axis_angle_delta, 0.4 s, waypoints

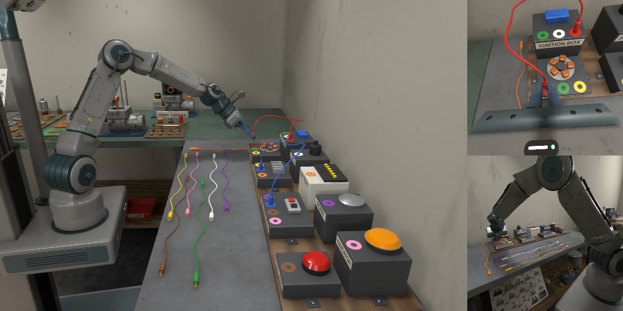R 665 247 95, 70 -10 -71, -15 -99 0, 10. Camera 366 -942 495, 17 91 -37, 98 -19 0

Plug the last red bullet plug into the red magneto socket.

position: 0.0 -0.3 -1.6; rotation: -0.20 -0.98 0.08 0.5; gripper: 0.0
